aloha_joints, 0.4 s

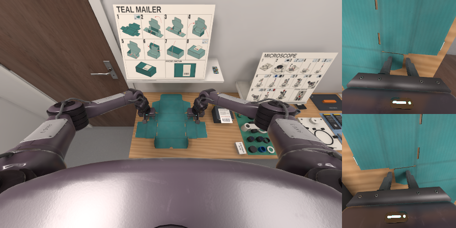R joints 58 28 -92 63 -54 -16 121, 521 -158 15, 9 8 -99, 1 100 8, 38. L joints 58 27 -92 62 -54 -15 120, 524 153 15, 9 -9 -99, 0 100 -9, 38. Torso joints 858. Base. Head 0 60. Camera 122 0 772, 50 0 -87, 0 -100 0
[1.016, 0.471, -1.613, 1.090, -0.943, -0.265, 2.090, 0.34, 1.014, 0.487, -1.613, 1.108, -0.942, -0.273, 2.104, 0.35, 0.858, 0.000, 0.000, 0.000, -0.002, 1.046]

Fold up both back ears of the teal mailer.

[1.014, 0.453, -1.608, 1.086, -0.950, -0.271, 2.100, 0.34, 1.012, 0.477, -1.610, 1.108, -0.948, -0.277, 2.113, 0.35, 0.857, 0.000, 0.000, 0.000, -0.003, 1.046]
